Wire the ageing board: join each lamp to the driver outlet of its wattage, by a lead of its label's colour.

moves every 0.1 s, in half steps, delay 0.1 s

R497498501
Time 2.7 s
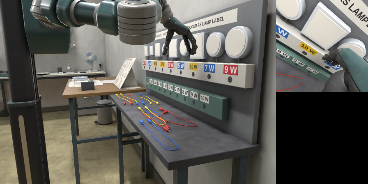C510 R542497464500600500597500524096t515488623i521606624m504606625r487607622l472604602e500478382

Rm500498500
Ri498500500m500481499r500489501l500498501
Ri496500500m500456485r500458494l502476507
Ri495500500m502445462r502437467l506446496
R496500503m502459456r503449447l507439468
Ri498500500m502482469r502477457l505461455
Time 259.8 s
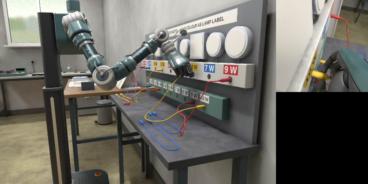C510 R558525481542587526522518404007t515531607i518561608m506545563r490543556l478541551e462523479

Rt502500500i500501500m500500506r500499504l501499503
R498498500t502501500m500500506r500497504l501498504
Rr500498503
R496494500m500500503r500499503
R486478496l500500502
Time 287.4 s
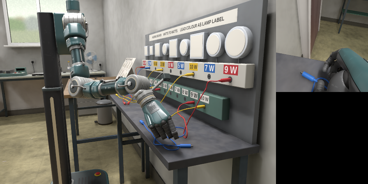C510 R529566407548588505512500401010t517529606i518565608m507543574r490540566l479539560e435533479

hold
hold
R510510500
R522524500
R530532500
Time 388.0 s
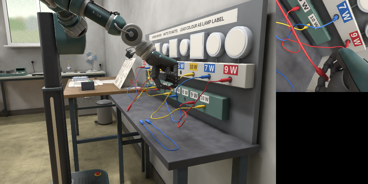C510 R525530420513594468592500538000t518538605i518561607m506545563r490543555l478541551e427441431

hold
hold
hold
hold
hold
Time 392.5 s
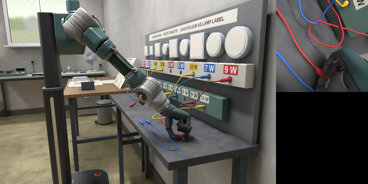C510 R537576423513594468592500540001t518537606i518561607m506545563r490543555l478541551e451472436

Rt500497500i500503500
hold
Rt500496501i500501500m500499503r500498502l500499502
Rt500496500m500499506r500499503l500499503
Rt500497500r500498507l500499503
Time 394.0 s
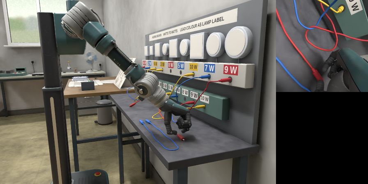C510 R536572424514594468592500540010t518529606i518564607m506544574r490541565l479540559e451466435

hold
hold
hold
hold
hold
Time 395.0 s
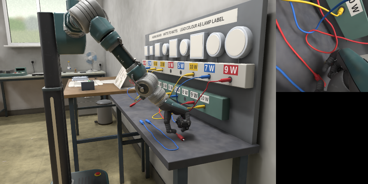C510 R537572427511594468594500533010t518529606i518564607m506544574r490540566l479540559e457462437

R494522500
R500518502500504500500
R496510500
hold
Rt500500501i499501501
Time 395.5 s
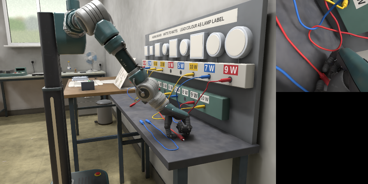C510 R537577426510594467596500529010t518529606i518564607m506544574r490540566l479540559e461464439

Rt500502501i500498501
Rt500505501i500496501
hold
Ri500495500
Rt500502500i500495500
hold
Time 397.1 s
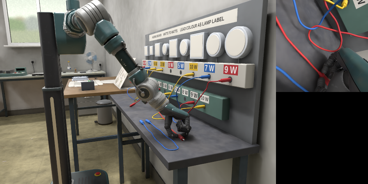C510 R537577426510594467596500529001t518535606i518558607m506544567r490540560l479540554e461464439

Rm500500497r500501498l500501498
hold
hold
R494486508498492500500t501509496i502490496m500501498r499501499l500501499
R490476512500484500500i502489495
R492472514500482500500i502491495r499501499
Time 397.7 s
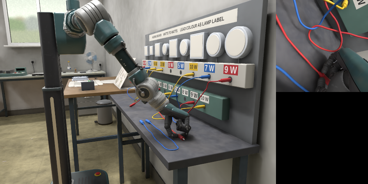C510 R536576427510594467595501531001t517535606i518558608m506544564r490541557l478541552e460464439

R490470508498484500500t501508497i501491496r500501499e458510483
R494470508500486500500t501505498i501495497l500500499e462510487
R492470506500486500500i501494497r500502499
R492456516498482498500
R482436528496476498500
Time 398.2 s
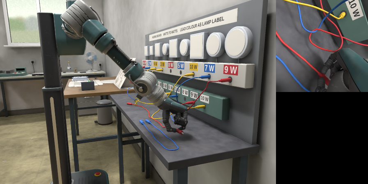C510 R535571427514594469590501544001t517535606i518557608m506545562r490542556l478542551e450465435

R469420540494472498500e450452483
R459412551492474500500
R453412557490476500500t501507497i502493496
R453416559488476500500t501508496i502492495e462420501
R457420565488474500500t501509496i502491495e474418506
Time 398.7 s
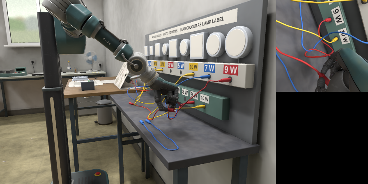C510 R527551436522592468577504563001t518535606i519557608m506545562r490543555l478542550e436452431

R455426583486468500500t501510495i501490494
R461444593484466498500t501509496i501491495
R469476594486466498500t501510495i501490494
R479490582488472498500i502490495
R489498546494486500500t501506497i502493497
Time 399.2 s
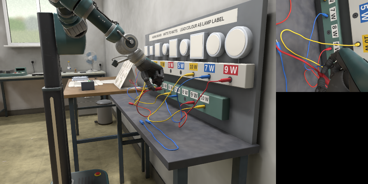C510 R517536455533587464557512581001t517535606i518557608m506545562r490543555l478542550e430436433

R494500516498496500500t501505498i501494497
hold
hold
hold
hold
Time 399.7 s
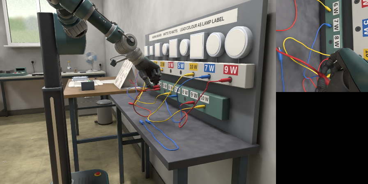C510 R516535461535586463552514584001t518535606i518557608m506545562r490543555l478542550e430438432

hold
R498502504
R496504504
R496502504
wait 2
R489498540494486500500
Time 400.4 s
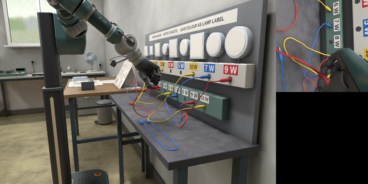C510 R516536461535586463552514584001t518535606i518557608m506545562r490543555l478542550e430438432

R479496578486472500500
R475496596484466500500
R477496592484466498500
R483498588484468498500
R495498582486468498500
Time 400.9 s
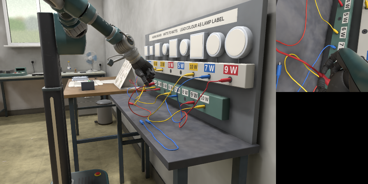C510 R512535480545581464529525592001t518535606i518557608m506545562r490543555l478542550e432442431

R521500572486466500500
R547504557486466500500
R575510541486468500500t500506498
R588518527486470498500t500507497i501493496
R586534517486468498500t501508496i502492495
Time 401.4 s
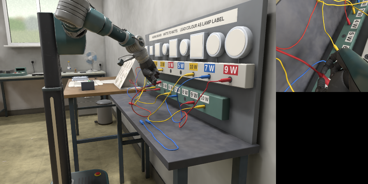C510 R524536496556577469501537593001t517535606i518557608m506545562r490543555l478542550e445459433

R574548509484468498500t501509496i502491495e554564529
R556556503486472498500t501510495i502490494
R542554497488476496500t501511494i502489493
R532550496490480496500t501509495i502490494
R526538496492486498500t501506498i501493497
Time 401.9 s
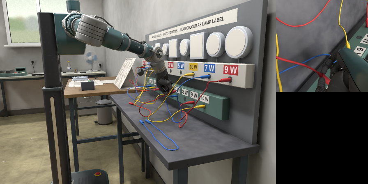C510 R542550497564573475478548585001t517535606i520557608m506545562r490543555l478542550e458475440

R514522498496492500500t501504498i500494497
Ri500494497
Rt501505498
hold
R498498502
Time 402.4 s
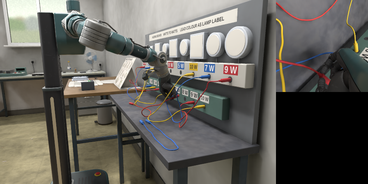C510 R545554496565572477474550582001t517535606i519557608m506545562r490543555l478542550e461479442

hold
R500496502
hold
hold
hold
R504512492500506500500t502507497i501493496
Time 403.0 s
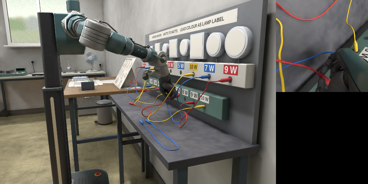C510 R545554496565572477474550583001t517535606i519557608m506545562r490543555l478542550e461479442

R510526486498510502500
R514528490498508504500
R516518496498506502500
R510506500
R502500500500502500500
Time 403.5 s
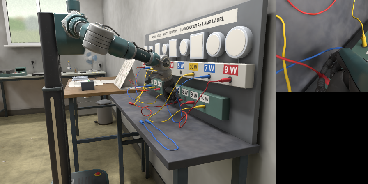C510 R548559494562573472478551583001t517535606i519557608m506545562r490543555l478542550e463482445

hold
R498498502
R498498504498500500500
R502496504498496502500
R504496506498494506500
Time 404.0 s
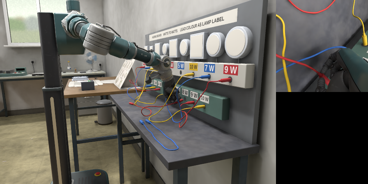C510 R549559494562573472478551583001t517535606i519557608m506545562r490543555l478542550e464483445

R506496506
R504496506498498502500
R504496504
R504496506
R504494506
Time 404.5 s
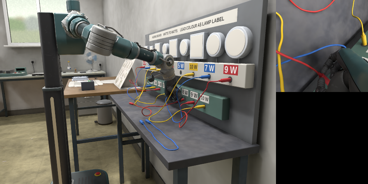C510 R551559495560575472474551582001t518535606i519557608m506545562r490543555l478542550e466484447

R502490508t500508497i501492495
R500488508t500509496i502491494
R502486510t500511495i502489493
Rt501512494i503488492
Rt501514494i503486492
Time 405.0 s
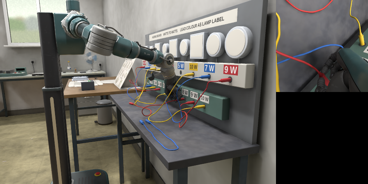C510 R550557496560575472474551582001t518535606i518557608m506545562r490543555l478542550e466484447

Rt501515493i503485491
hold
Rt501517490i504483488
R504494506t502523485i505478483l501500501
R506492506t502524484i505477482
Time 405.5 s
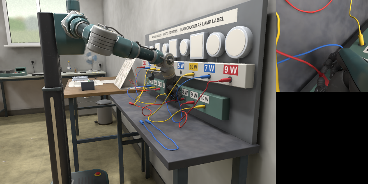C510 R551557496560575472474551582001t518535606i519557608m506545562r490543555l478542550e467484447

R510490506
R514490506
R516492508
R516492508
R516492506
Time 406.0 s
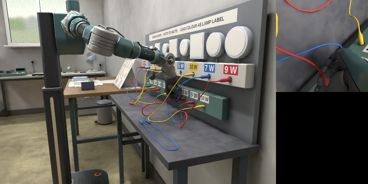C510 R551557497560575472474551582000t519536606i519557608m506545562r490543556l478542551e467484448

R518490506502500494500
R518490508502496490500
R518490508504494488500
R514490506504494488500t500522486i505476481
R514488508504496488500
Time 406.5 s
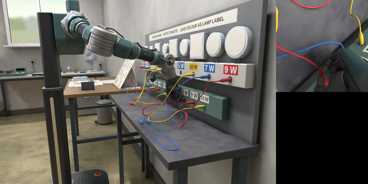C510 R553557497564572475473551582000t520536605i519557608m506545562r490544556l479542551e467484448

hold
R512490508502500494500
R512490508502500496500
hold
hold
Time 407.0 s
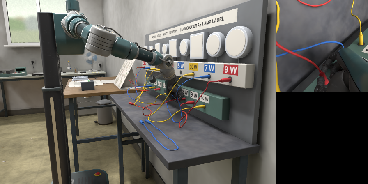C510 R553557497567570477474552582000t519536605i519557608m506545562r490544556l478542551e466484447

R506490506
R500490506
R498492506e492506498
R500492506e488522502
Re486532504
Re486536506
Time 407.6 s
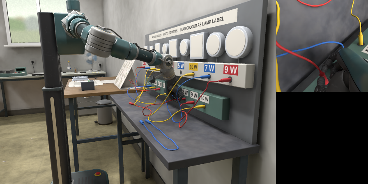C510 R553557497568570477474551582000t519536605i519557609m506545562r490544556l478542551e464486447

Re486538510
Re484540512
Re484542514
R500492504e484544516
Re484546520
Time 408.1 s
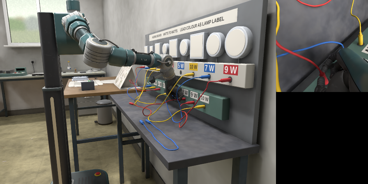C510 R553557497568570477474551582000t519536606i519557609m506545562r490544556l478542551e460496449

Rt500515492i503483488e486542520
Rt500504499i501495498
Rt500499500i500501500
Rt500498500
Rt500498500i500502500
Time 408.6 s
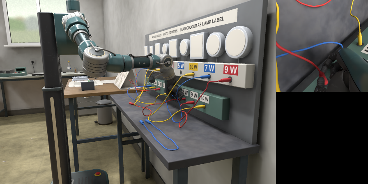C510 R553556497568570478474551582002t519535606i519558609m506545562r490544556l478542551e458503453

Rt500498499i500502499
Rt500494500i499507499m500499503r500499502l500499501
Rt499495500i499506499m500499507r500498505l500499504
Rt499498501i499503500m500498507r500499504l500498505
Ri499500500m500499507r500497504l501498508
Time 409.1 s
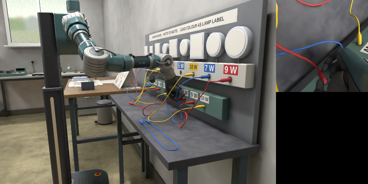C510 R553556497568570478475551582010t519529606i518565608m506544566r490542558l478541552e458503453

Rm500500505r500498504l501499507
Rl501499506
R494494504m500501502r500500502l500500505
R478478508502504502500r500500502
R460468509506510506500
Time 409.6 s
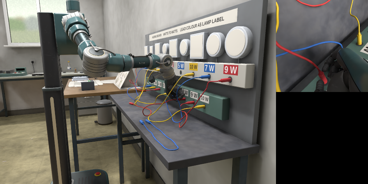C510 R553556497568570478475551582010t518529607i517565608m506543573r490540564l479538562e457503452

R446472501512520512500l500500499
R440482493520532516500
R440490487526538520500e460482473
R442494483528542522500l501500498
R442496483528542524500
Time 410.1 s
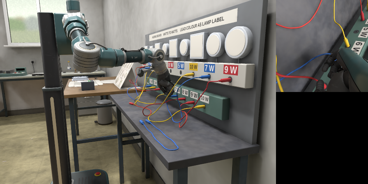C510 R539550496555580475489537592010t518530607i517565608m506544574r490540566l479539562e450498445

R442496483528542524500
R442496481528542522500l500500499
R442498479526542522500
R444498479526542522500e440496487
R446500477528542524500e432518497
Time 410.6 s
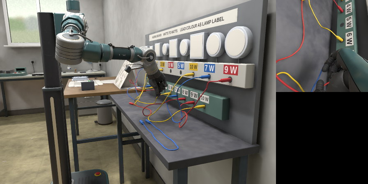C510 R523550491527594481522513597010t518530607i517565608m506544574r490540566l479539560e437490437

R450502471528544524500e430524503
R455502463526544522500
R463504457526542522500
R469508452528542522500
R477510446528542522500
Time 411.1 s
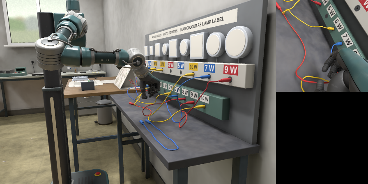C510 R510551483503600501558497582010t518530607i517565608m506544574r490540566l479539560e419495438

R481512442526542524500
R487514438526542524500
R489518438528542522500
R489526442526542522500
R489534454524538520500
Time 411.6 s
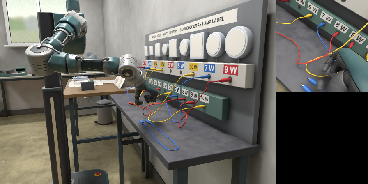C510 R505554468488595529586495551010t518530607i517565608m506544574r490540566l479539560e411500442

R494544476518530516500
R496544496512520510500e502516508
R498526504
R498508502500502502500
hold
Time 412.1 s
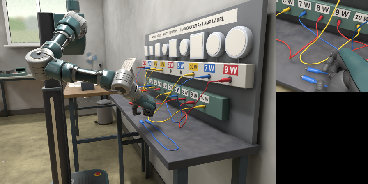C510 R503563462486588546596500529010t518530607i517565608m506544574r490540566l479539560e409504444

hold
R494514512
R490530524
R490536528500502500500
R492534524
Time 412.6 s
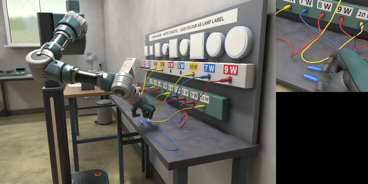C510 R502567465485588546596501529010t518530607i517565608m506544574r490540566l479539560e409505445

R494530518
R496524510
R494518504
R492514502
R490510500
